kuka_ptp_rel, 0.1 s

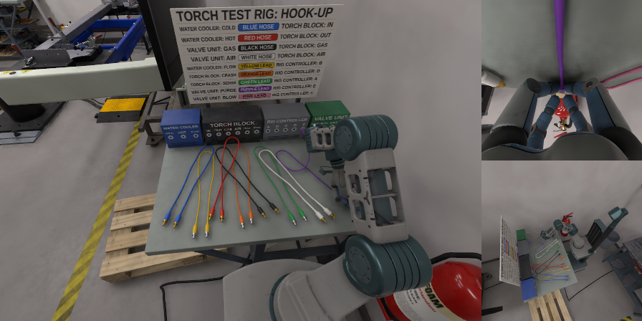R joints 72 -75 46 97 62 66 54, 344 -306 26, -61 -38 -70, -5 -86 51, 17, tips 0 -19 159, 20 0 158, 0 17 158, -18 0 158. Torso joints 578. Base. Head -6 49. Camera 18 156 688, 66 -7 -75, -10 -100 0

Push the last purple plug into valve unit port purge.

PTP_REL {A1 0.01, A2 -0.07, A3 -0.04, A4 0.04, A5 0.00, A6 0.02, A7 0.06}
GRIP(0.0)
SET_thumb({thumb_x 0.0, thumb_y 7.6, thumb_z -6.5})
SET_index({index_x -12.9, index_y 0.0, index_z -10.6})
SET_middle({middle_x 0.0, middle_y -13.6, middle_z -10.5})
SET_ring({ring_x 12.4, ring_y 0.0, ring_z -10.0})
